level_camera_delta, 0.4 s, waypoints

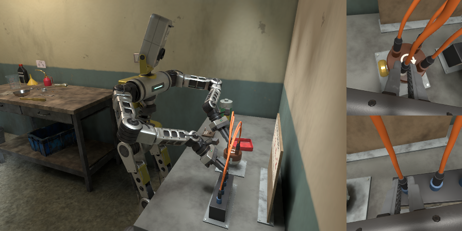R 228 602 835, 73 64 -23, -29 0 -96, 13. L 293 564 1050, 47 72 -51, -73 0 -68, 13. Base. Camera 717, 0 37 93, 100 1 0

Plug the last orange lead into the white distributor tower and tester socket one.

R498522500502500506487 L499522502505501505487 B500500500
